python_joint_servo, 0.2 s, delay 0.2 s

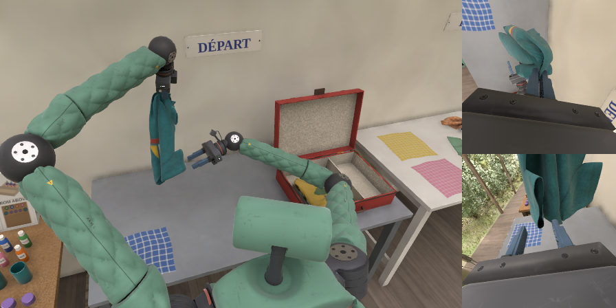R joints 70 38 -63 101 -50 49 -54, 774 35 303, -11 96 -25, 99 11 0, 51. L joints 139 32 -108 89 -68 87 -52, 797 115 632, 37 0 -93, 89 -26 36, 5. Torso joints 621. Base. Camera -285 238 1192, 74 -27 -62, -33 -94 1
right.servo_j([1.215, 0.664, -1.100, 1.763, -0.871, 0.862, -0.936])
right.gripper.move(0.051)
left.servo_j([2.419, 0.550, -1.892, 1.556, -1.186, 1.511, -0.906])
left.gripper.move(0.005)
torso.move(0.621)
base.move(0.000, 0.000, 0.000)

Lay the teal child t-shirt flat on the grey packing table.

right.servo_j([1.229, 0.618, -1.142, 1.760, -0.897, 0.812, -0.919])
right.gripper.move(0.030)
left.servo_j([2.420, 0.551, -1.892, 1.559, -1.188, 1.509, -0.906])
left.gripper.move(0.003)
